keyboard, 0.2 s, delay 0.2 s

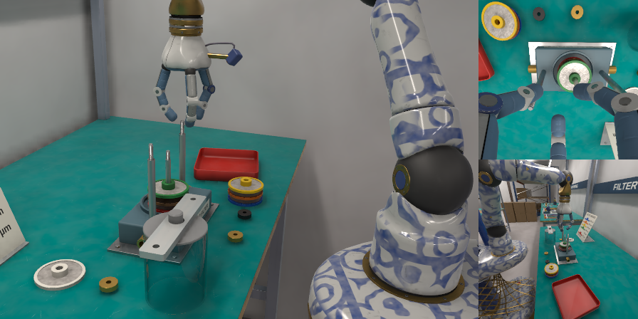R -88 250 856, 1 100 0, -69 1 -72, 40, tips 0 -28 147, 24 14 146, -24 14 146. Base. Camera 475, 2 36 93, 100 -5 0

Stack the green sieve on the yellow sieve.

> a4 f41 s3
